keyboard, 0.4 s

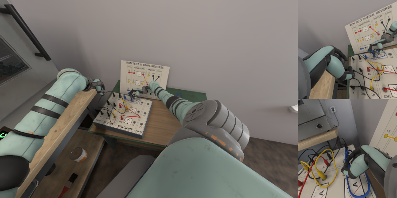R -114 586 515, -57 46 -69, -77 2 64, 0, tips 16 31 89, 16 45 89, 6 36 60. L -230 410 401, 30 95 8, 24 0 -97, 11, tips 14 -22 90, 14 -57 92, 6 -36 62. Base. Head -46 46. Camera 699, 4 75 66, 100 -5 0

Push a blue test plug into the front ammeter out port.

R> a2 f7 s1 thumb -1 -4 3 index -1 3 3 middle 0 0 -3 L> x1
